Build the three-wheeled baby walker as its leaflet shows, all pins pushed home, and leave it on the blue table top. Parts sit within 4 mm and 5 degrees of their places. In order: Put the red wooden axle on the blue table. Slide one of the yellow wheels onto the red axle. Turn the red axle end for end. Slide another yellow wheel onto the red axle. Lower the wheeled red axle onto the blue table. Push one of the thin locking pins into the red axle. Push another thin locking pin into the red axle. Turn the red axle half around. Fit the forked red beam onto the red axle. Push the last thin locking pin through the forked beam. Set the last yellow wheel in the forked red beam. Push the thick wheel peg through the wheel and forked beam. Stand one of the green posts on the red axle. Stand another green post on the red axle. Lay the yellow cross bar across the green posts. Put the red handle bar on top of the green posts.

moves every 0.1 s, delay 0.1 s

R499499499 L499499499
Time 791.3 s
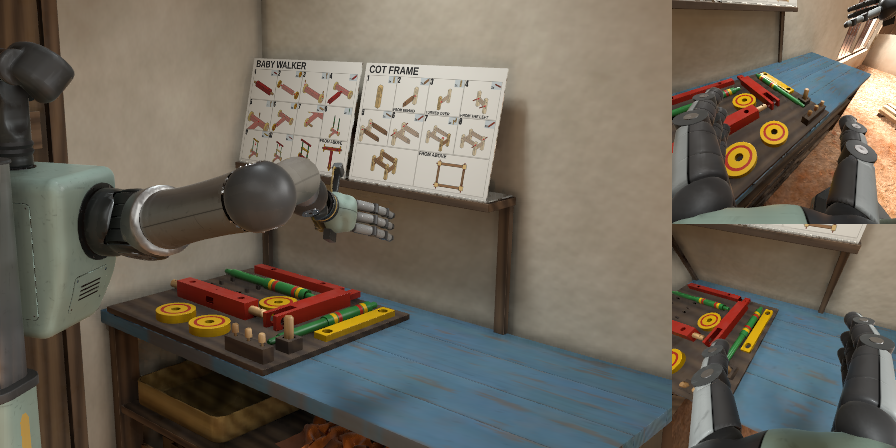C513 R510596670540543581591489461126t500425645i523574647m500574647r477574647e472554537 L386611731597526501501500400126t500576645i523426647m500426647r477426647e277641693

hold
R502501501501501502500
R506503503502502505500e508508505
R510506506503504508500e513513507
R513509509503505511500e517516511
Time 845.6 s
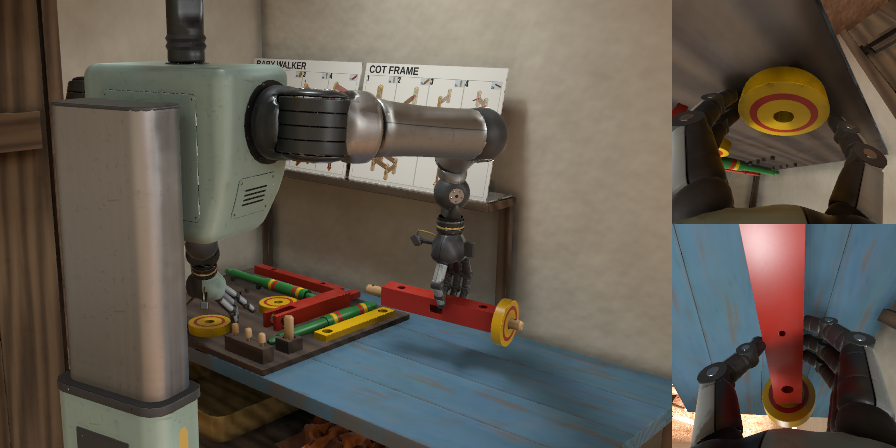C513 R562642695500600502555498583039t500470645i523527646m500527646r477527646e562544624 L424669736499592540400499499101t500561645i523442647m500442647r477397629e367554721

Lt500497500i500504500m500505500
Lt500497500i500504500m500499500
Lt500498500i500504500
Lt500501500i500504500
Lt500496500i500503500m500504500
Lt500485501i500510501m500512501r500505504
Lt500474500i500518500m500520500r500506505
Lt500472499i500521499m500521500r500506505
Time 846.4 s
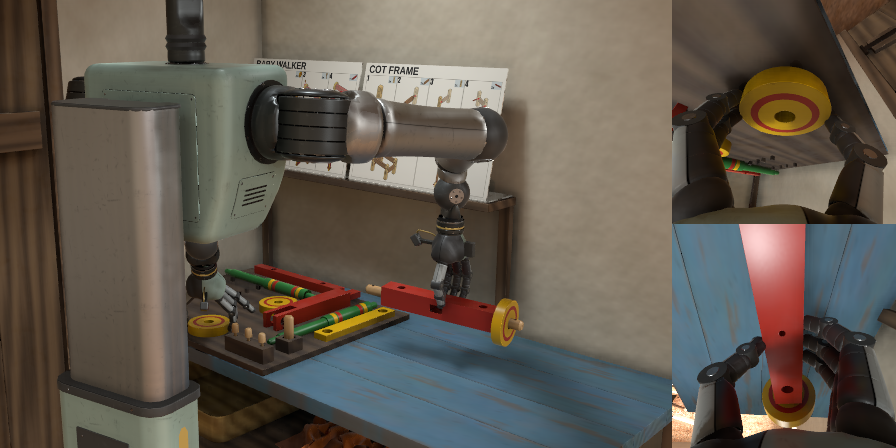C513 R562642695500600502555498583039t500470645i523527646m500527646r477527646e562544624 L424669736499592540400499499094t500557645i523448647m500446647r477400631e367554721

Lt500471499i500522499m500522500r500506505
Lr500506505
Lr500507505
Lt500472498r500507504
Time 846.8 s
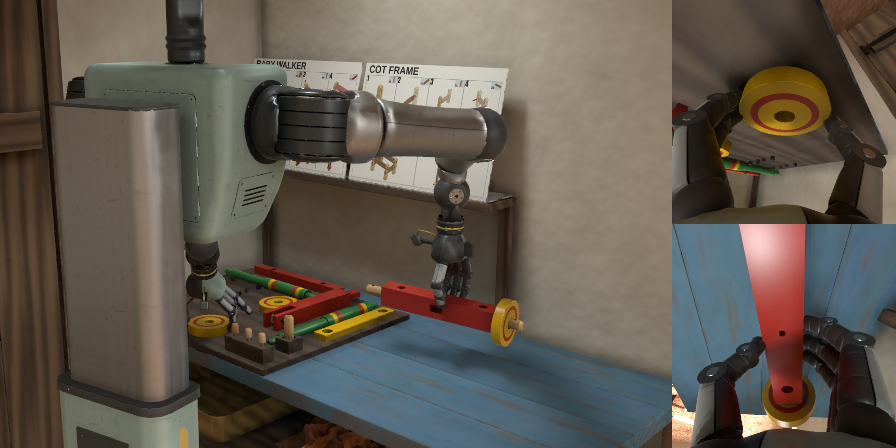C513 R562642695500600502555498583039t500470645i523527646m500527646r477527646e562544624 L424669736499592540400499499092t500556645i523448647m500446647r477406637e367554721

hold
L500495499r500506504
L500489499r500507504
L501482500500499499500
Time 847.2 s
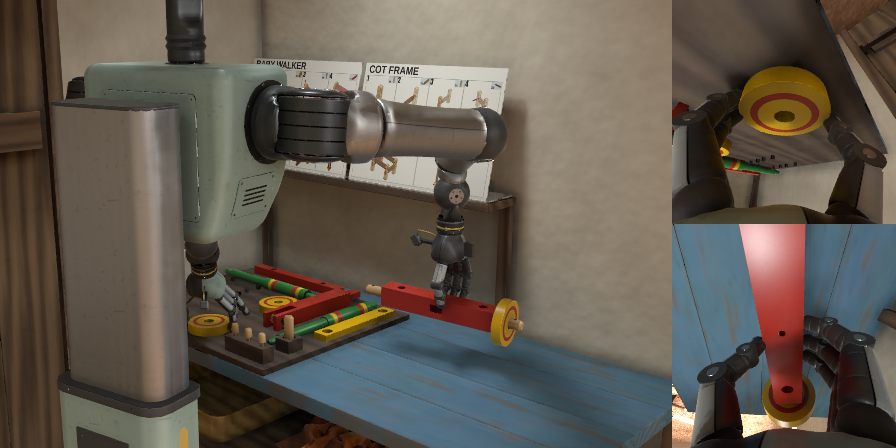C513 R562642695500600502555498583039t500470645i523527646m500527646r477527646e562544624 L424668736499592540400499499092t500556645i523448647m500446647r477414641e367554721

L503475500499499498500
L508474503497499495500
L514478506495498490500i500522499r500503501
L519483507493497486500
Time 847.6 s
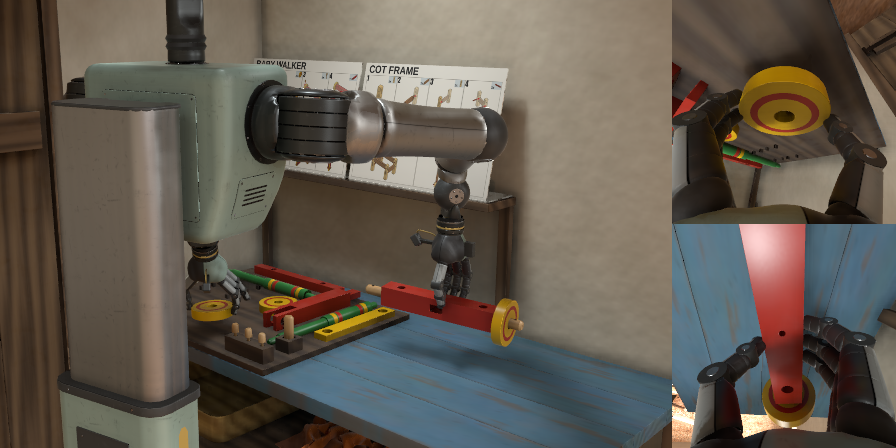C513 R562642695500600502555498583039t500470645i523527646m500527646r477527646e562544624 L427658737504593537400505497092t500556645i523448647m500446647r477419644e363550720

L522486509492496485500
L525487510491496484500e491494497
L526487509491497483500e494496497
L526488508491497484500
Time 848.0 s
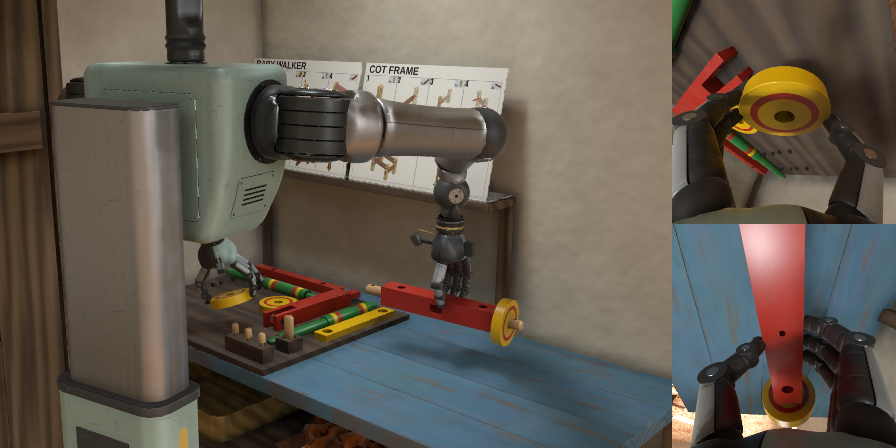C513 R562642695500600502555498583039t500470645i523527646m500527646r477527646e562544624 L438652741524594526404527489092t500556645i523448647m500446647r477422645e356547718

L526490506489497484500
L528490505489496484500
L528491504489496485500
L529492503488497485500
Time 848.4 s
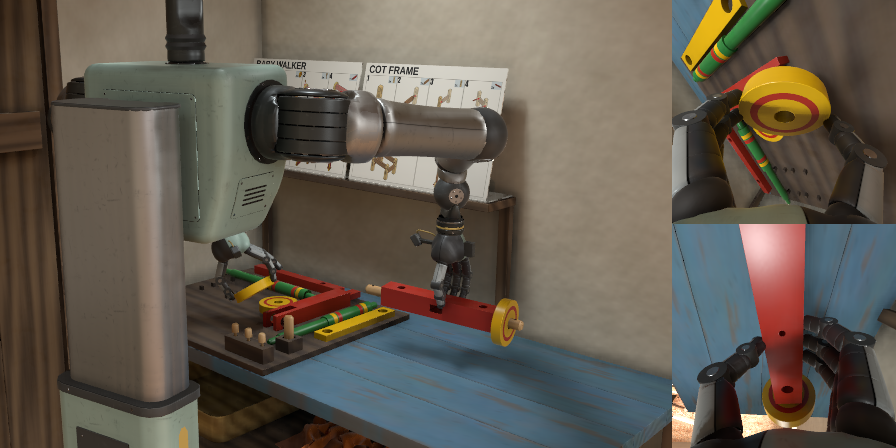C513 R562642695500600502555498583039t500470645i523527646m500527646r477527646e562544624 L451648744544589512414546478092t500556645i523448647m500446647r477422645e355547717

L529493503487498485500
L530493502487498486500
L531493502488497486500
L532494501487498486500e520513505
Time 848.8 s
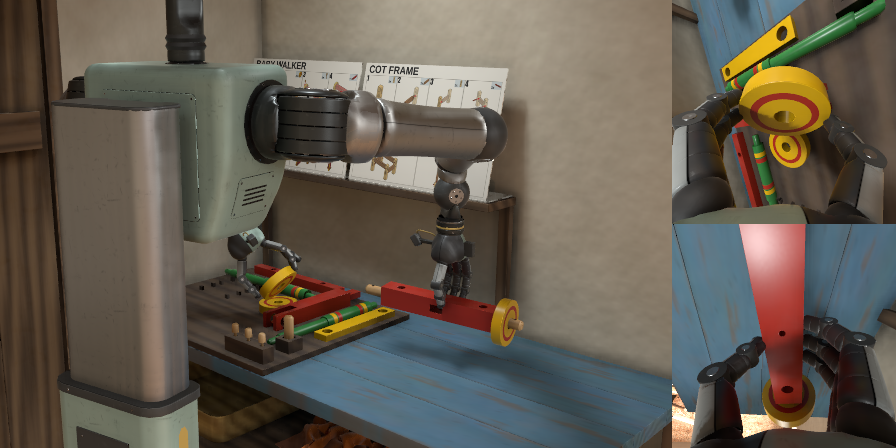C513 R562642695500600502555498583039t500470645i523527646m500527646r477527646e562544624 L465645745562578498426557465092t500556645i523448647m500446647r477422645e358551718

L532495499487498487500e522514505
L535495498487498487500e524518503
L536496496486499487500e527522502
L537497495485500487500e532525501
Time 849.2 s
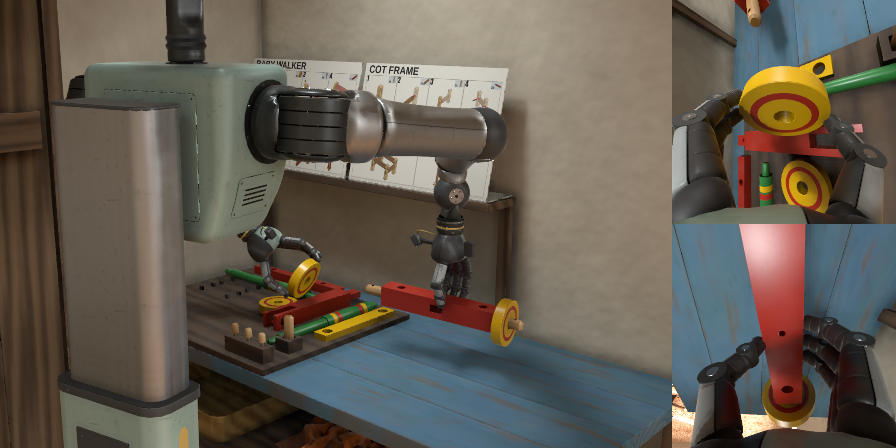C513 R562642695500600502555498583039t500470645i523527646m500527646r477527646e562544624 L480643745576563484439562450092t500556645i523448647m500446647r477422645e367557720

L538499494485500488500e534526498
L538502490486500489500e535527495
L535507482487500490500e534529492
L530510477490500492500e529527490
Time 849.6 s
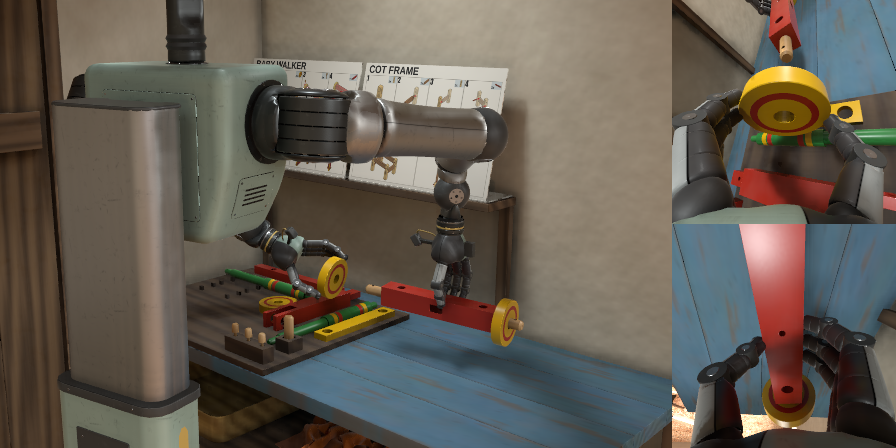C513 R562642695500600502555498583039t500470645i523527646m500527646r477527646e562544624 L497644741585544472449558436092t500556645i523448647m500446647r477422645e380568719

L527511473493500494500e524523490
L522507477496500497500e518515493
L517503484e514508496
L509499492e509503498
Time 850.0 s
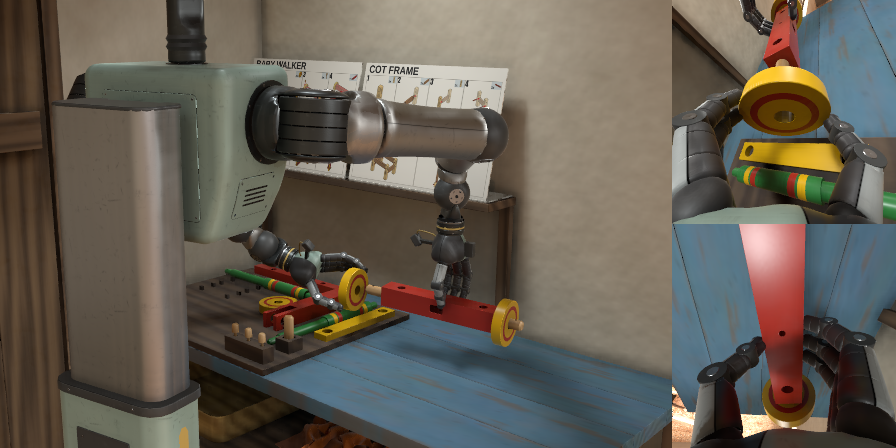C513 R562642695500600502555498583039t500470645i523527646m500527646r477527646e562544624 L508648731588535467453555431092t500556645i523448647m500446647r477422645e390577715

L503499495
hold
hold
hold
L499498499
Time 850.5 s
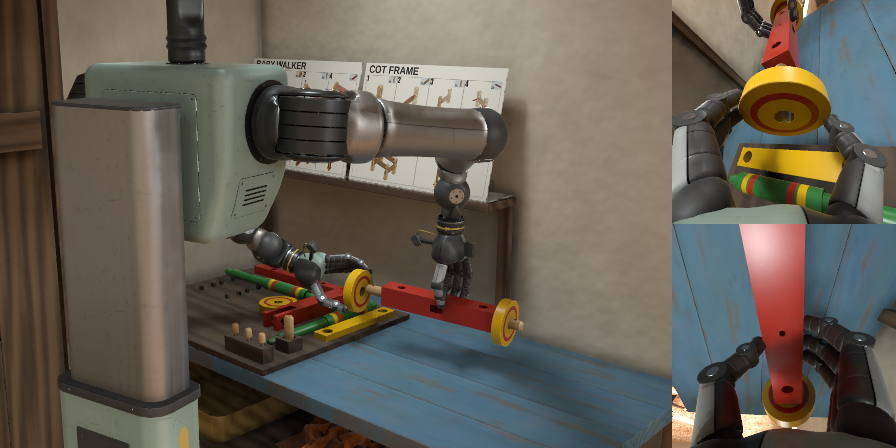C513 R562642695500600502555498583039t500470645i523527646m500527646r477527646e562544624 L510648730588535468453555431092t500556645i523448647m500446647r477422645e391578714

Rt500524492i500488497m500487496 L500497499
L501496499
L501495499501500500500
L502495499
L502495499501500501500
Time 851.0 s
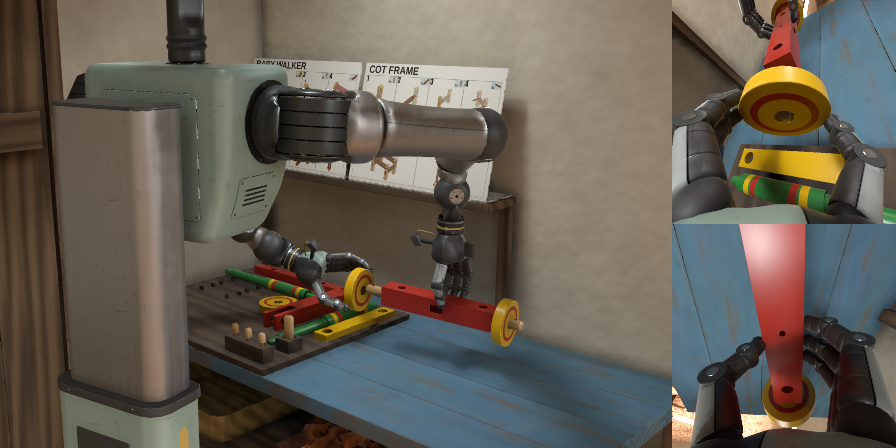C513 R562642695500600502555498583040t500470645i523527646m500527646r477527646e562544624 L510647730588535468453555431092t500556645i523448647m500446647r477422645e391578715

L503495497
L503496496
L504498496
L504498496
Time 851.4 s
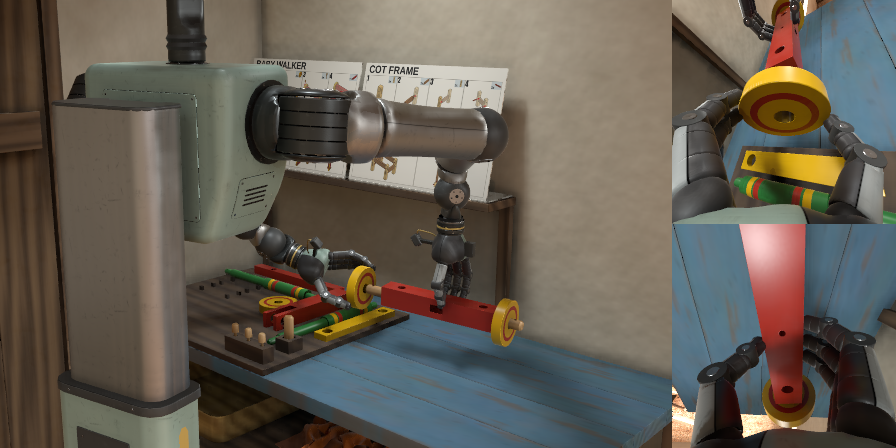C513 R562642695500600502555498583040t500470645i523527646m500527646r477527646e562544624 L512646729588537468452555432092t500556645i523448647m500446647r477422645e391577715

L504498496
L504499496
L504499496
L503499496
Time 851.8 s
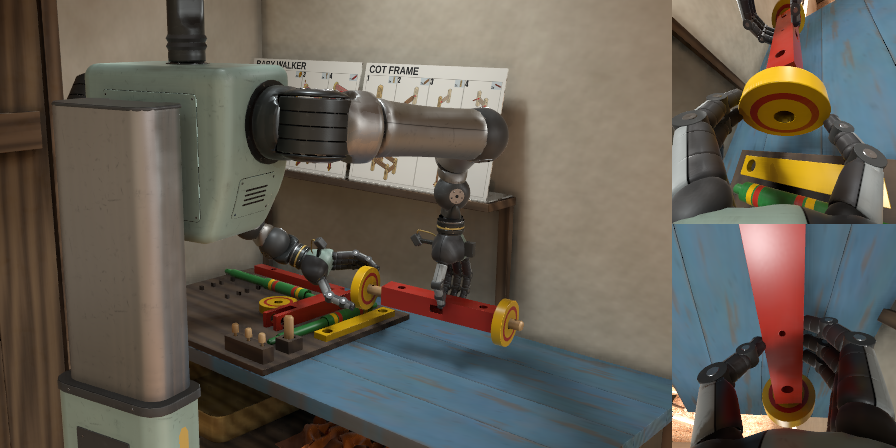C513 R562642695500600502555498583040t500470645i523527646m500527646r477527646e562544624 L514646728587536468452555432092t500556645i523448647m500446647r477422645e393577715

L503499495
L504499495
L504498495
L504499496
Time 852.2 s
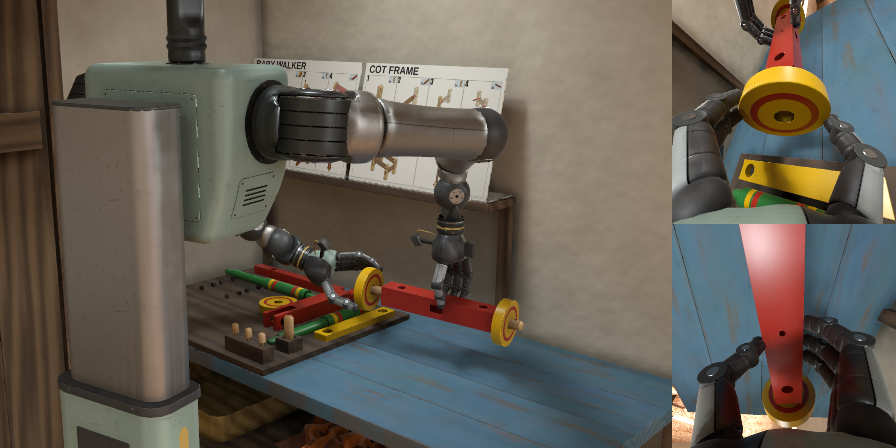C513 R562642695500600502555498583040t500470645i523527646m500527646r477527646e562544624 L516646726588536468452555432092t500556645i523448647m500446647r477422645e394578714

L504499496
L503499496
L503499496
L504499496
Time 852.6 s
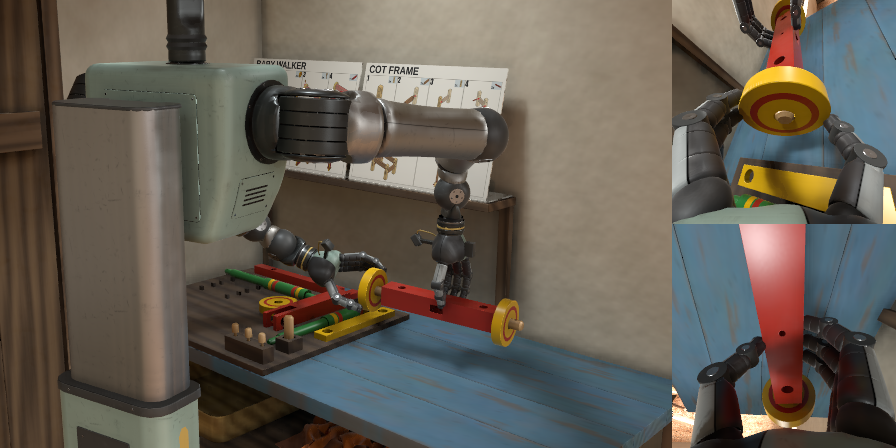C513 R562642695500600502555498583040t500470645i523527646m500527646r477527646e562544624 L518646725587537468452555432092t500556645i523448647m500446647r477422645e396578714

L504498496
L504498495
L503499496
L503499496
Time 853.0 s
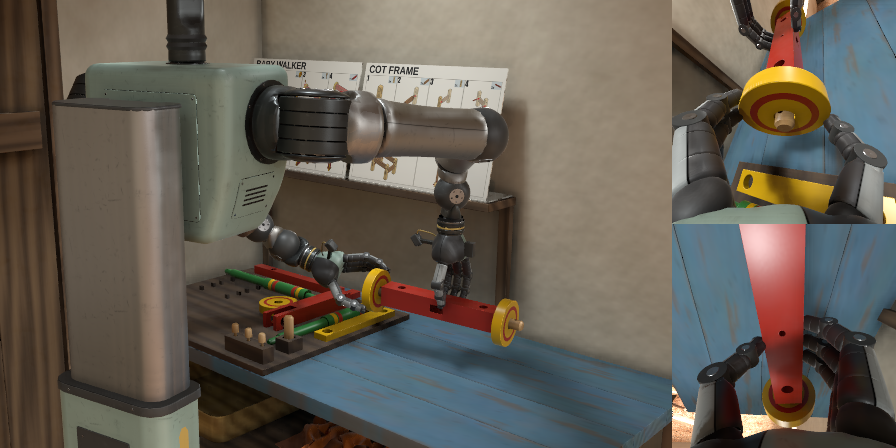C513 R562642695500600502555498583040t500470645i523527646m500527646r477527646e562544624 L521646723587537468452555432092t500556645i523448647m500446647r477422645e397579714

L503499496
L504499496
L503499496
L502498497
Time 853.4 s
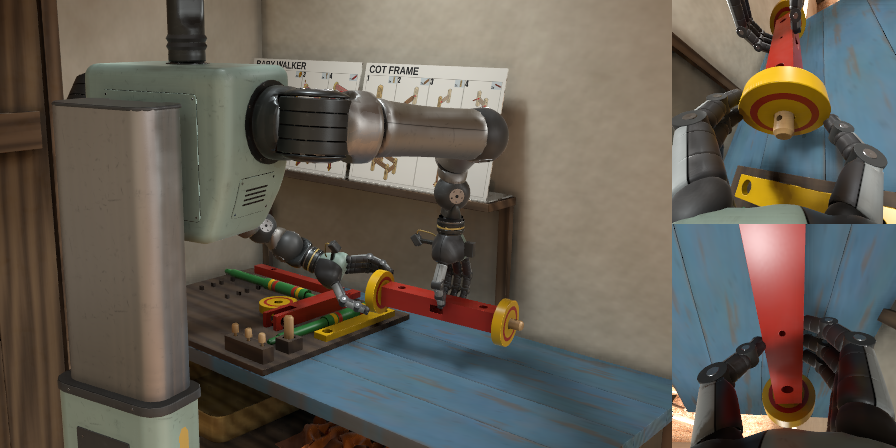C513 R562642695500600502555498583040t500470645i523527646m500527646r477527646e562544624 L522647722587537468452555432092t500556645i523448647m500446647r477422645e399579713

L501498498
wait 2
Lt500476500i500519500m500519500r500501500
Lt500490500i500508500m500508500r500501500
Lt500501500i500499500m500499500r500499500
Lr500499500
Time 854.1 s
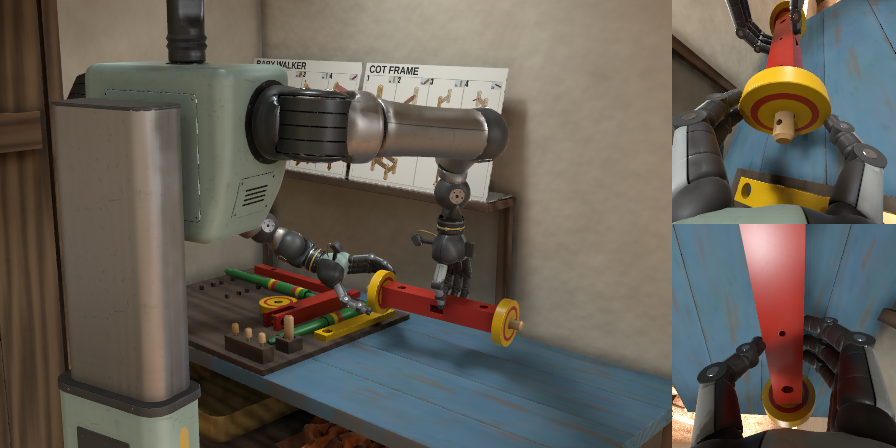C513 R563642695500600502556498583040t500470645i523527646m500527646r477527646e562544624 L523647722587537468452555432093t500556645i523448647m500446647r477423645e399580713

Li500499500m500499500
Lt500500501i500499500m500499500
Lt500501500i500498500m500498500
Lt500505500i500493500m500494500r500495497
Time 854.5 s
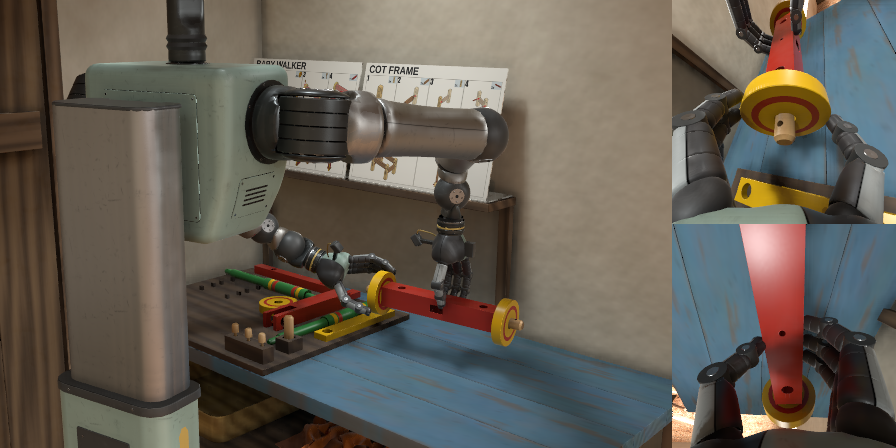C513 R562642695500600502556498583040t500470645i523528646m500527646r477527646e562544624 L523646721587536468452555432098t500559645i523446647m500444647r477421645e399580713

Lt500509500i500489500m500491500r500486492
Lt500511500i500490500m500492500r500484490
Lt500507500r500484490
Lt500501500r500488492
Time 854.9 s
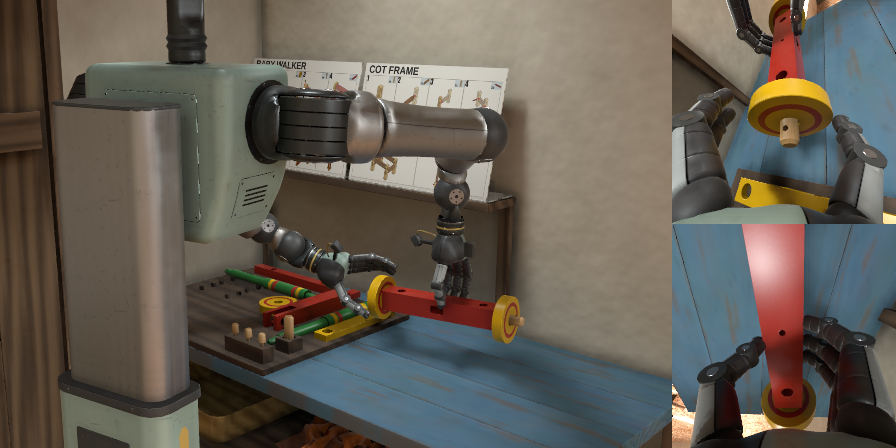C513 R562642695500600502556498583040t500470645i523528646m500527646r477527646e562544624 L523646721588536468452555432116t500569645i523436647m500435647r477408637e399580713

Lr500493494
Lt500498500r500497497
Lr500497497
Lr500498498
hold
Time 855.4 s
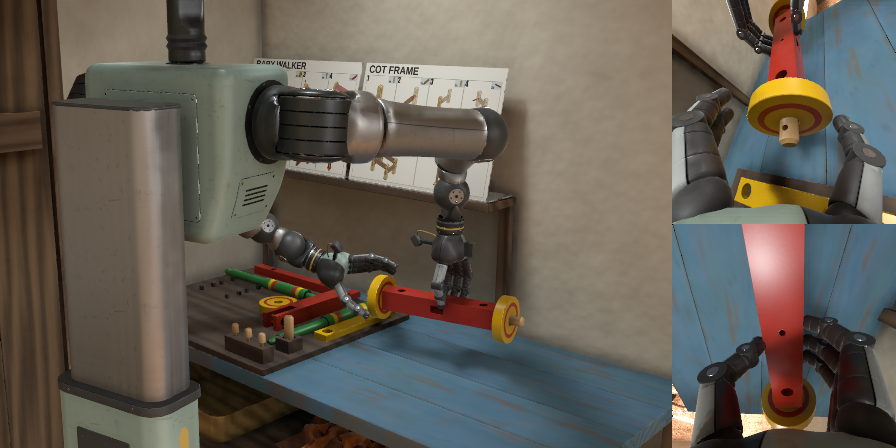C513 R562642695500600502555498583040t500470645i523528646m500527646r477527646e562544624 L523647722588536468452555432116t500568645i523434647m500434647r477401632e399580713

L494497500
L488494502
L480491505r500497498
L474489508e481489507
